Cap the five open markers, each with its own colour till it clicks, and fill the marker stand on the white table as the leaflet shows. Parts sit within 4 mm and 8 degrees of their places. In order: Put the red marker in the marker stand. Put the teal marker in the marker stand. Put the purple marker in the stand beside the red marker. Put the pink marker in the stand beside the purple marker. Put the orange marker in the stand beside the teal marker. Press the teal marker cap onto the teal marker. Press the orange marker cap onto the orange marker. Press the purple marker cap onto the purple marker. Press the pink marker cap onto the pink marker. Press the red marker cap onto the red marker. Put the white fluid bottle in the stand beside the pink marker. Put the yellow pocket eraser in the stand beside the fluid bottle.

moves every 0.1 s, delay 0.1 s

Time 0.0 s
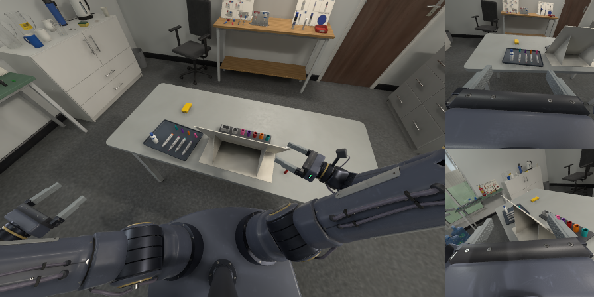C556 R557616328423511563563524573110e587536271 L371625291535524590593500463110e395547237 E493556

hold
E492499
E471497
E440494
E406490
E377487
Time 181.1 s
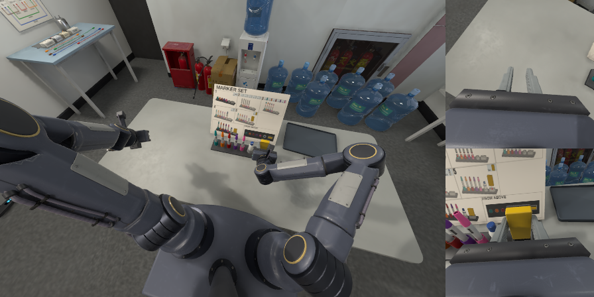C556 R556662369521535591598500478044e609598307 L406639359487579560598500522026e427532276 E514556

R500507499
R500507499
R500506499500500500500
hold
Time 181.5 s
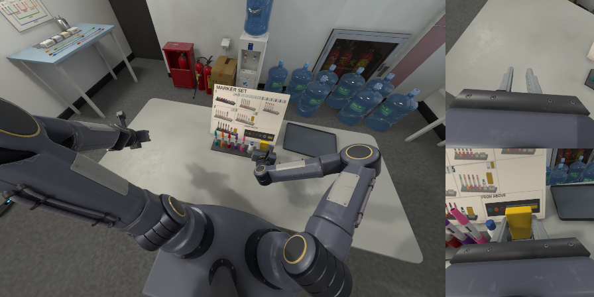C556 R556664369521534592598501478044e609601308 L406639359487579560598500522026e428532276 E514556

hold
R500501499
R500497499
R500494499
R500492498
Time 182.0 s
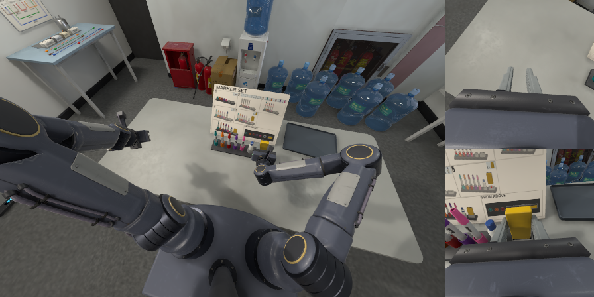C556 R556664369521535591598500478044e609600307 L406639359487579560598500522026e427533276 E514556

R500494498
hold
hold
hold
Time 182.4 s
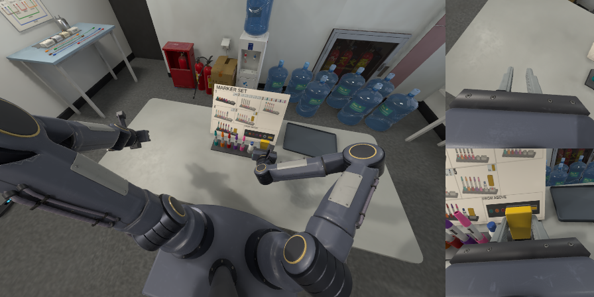C556 R556662369521535591598500478044e609598307 L406639359487579560598500522026e428532276 E514556

R501500500
R501501500
R501503499
R501505499
R500507499
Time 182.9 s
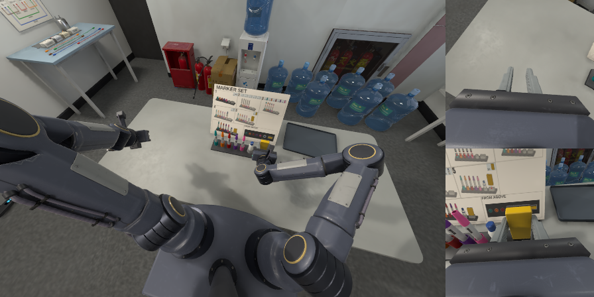C556 R557663369521535591598500478044e609599307 L406639359487579560598500522026e428532276 E514556

R500507499
R500505499
hold
hold
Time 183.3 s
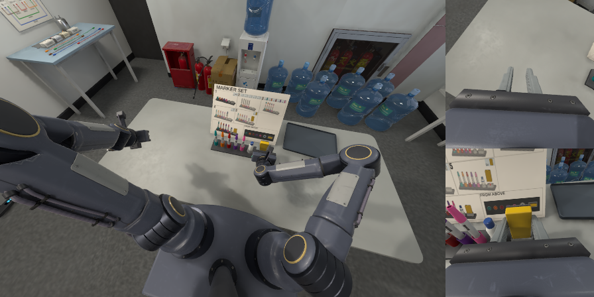C556 R557666369521535591598500478044e609601308 L406639359487579560598500522026e428532276 E514556

hold
R500503499
R500507499
R500509499
R500510499
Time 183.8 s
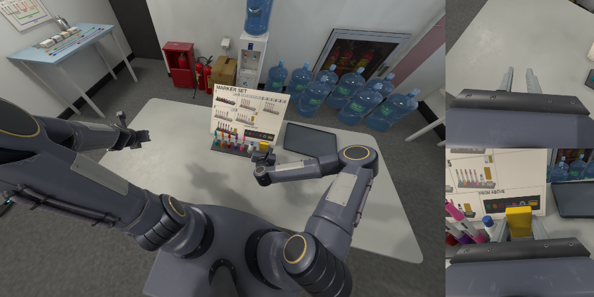C556 R557668369521535591598500478044e609603308 L406639359487579560598500522026e428532276 E514556

R501508499
R501505499500500500510
R500502499500500500509
R500501499
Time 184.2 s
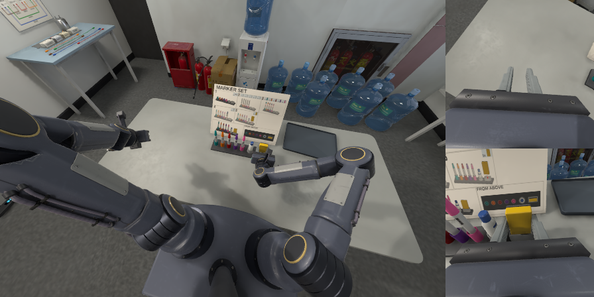C556 R557671369521535591598500478044e608605308 L406639359487579560598500522026e428532276 E514556

hold
hold
hold
R500499499
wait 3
R498494491
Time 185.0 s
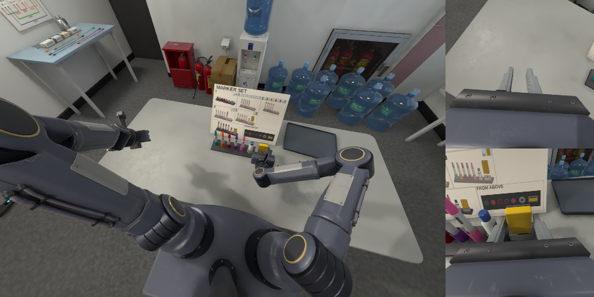C556 R557671369521535591598500478053e608606308 L406639359487579560598500522026e427532276 E514556

R497488481
R497482472498500501500
R500479466496500501540
R507476463491500502540
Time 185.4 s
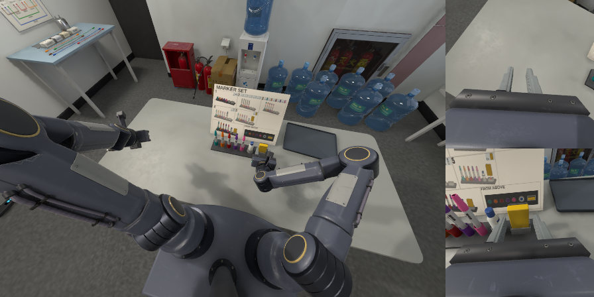C556 R556666361520537591598501478053e609603307 L406639359487579560598500522026e428532276 E514556

R514475463487500503540e518456471
R518475463485500504540
R519475462484500504540
R518476464484500503537
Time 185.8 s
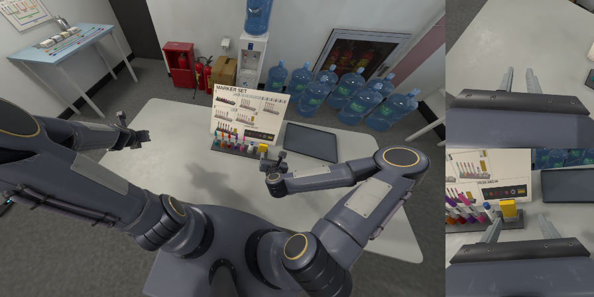C556 R561656345518554582598501478080e617587296 L406639359487579560598500522026e427532276 E514556

R517477466485500503500
R513482472488500503500
R509487480492500502500
R505493490496500501500
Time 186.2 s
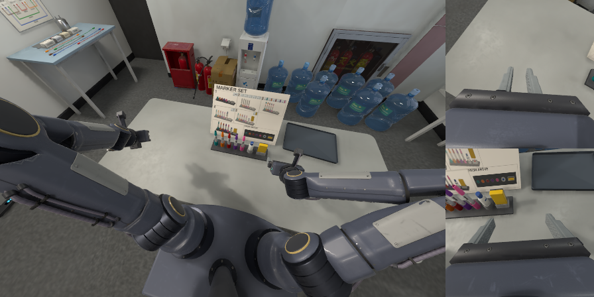C556 R568647333516569571598500478109e619563273 L406639359487579560598500522026e427533276 E514556

hold
hold
hold
R500499499
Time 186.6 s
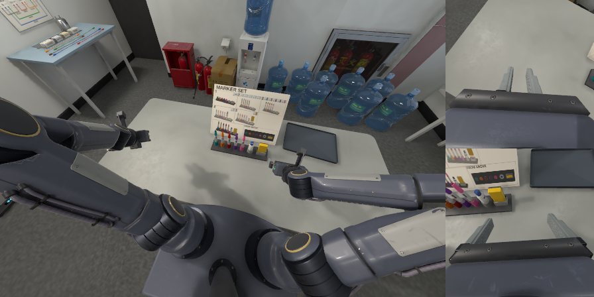C556 R569646331515571569598500478110e618558267 L406639359487579560598500522026e427533276 E514556

hold
hold
hold
hold
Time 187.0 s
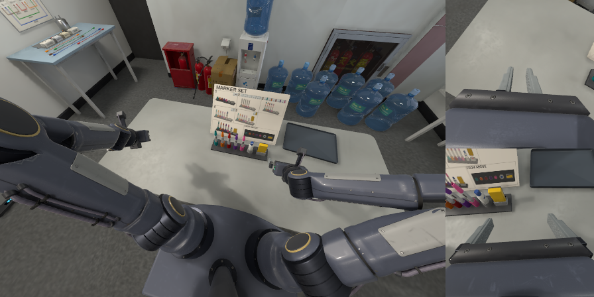C556 R569646331515571569598500478110e618558267 L406639359487579560598500522026e427533276 E514556

hold
hold
hold
hold
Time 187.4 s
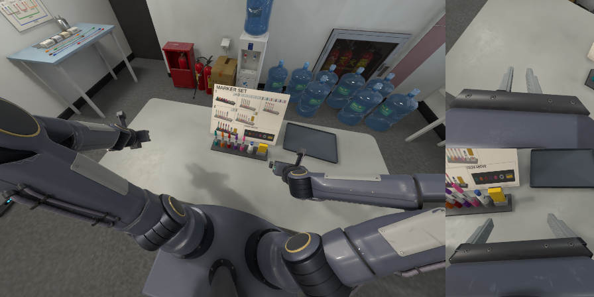C556 R569646331515571569598500478110e618558267 L406639359487579560598500522026e427532276 E514556

done
